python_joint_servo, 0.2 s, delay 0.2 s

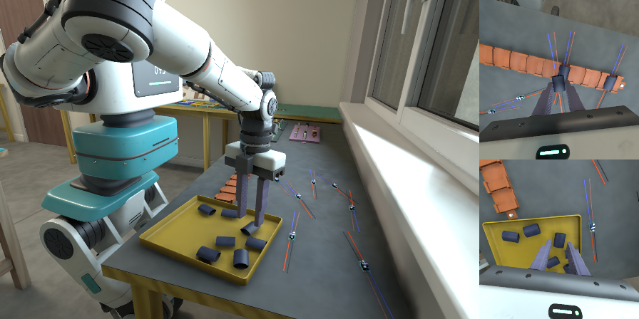R joints 109 24 -120 104 -77 65 4, 428 -98 47, -1 0 -100, 93 -38 -1, 39. L joints 94 80 -98 125 -90 87 -114, 344 344 71, -2 -2 -100, -37 93 -1, 30. Torso joints 280. Base. Camera 545 -613 378, -26 90 -34, 96 29 3
right.servo_j([1.894, 0.427, -2.094, 1.810, -1.341, 1.141, 0.069])
right.gripper.move(0.039)
left.servo_j([1.643, 1.405, -1.702, 2.177, -1.567, 1.516, -1.996])
left.gripper.move(0.030)
torso.move(0.280)
base.move(0.000, 0.000, 0.000)

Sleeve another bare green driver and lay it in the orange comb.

right.servo_j([1.902, 0.419, -2.110, 1.814, -1.344, 1.124, 0.076])
left.servo_j([1.602, 1.634, -1.723, 2.090, -1.629, 1.471, -2.630])
left.gripper.move(0.027)
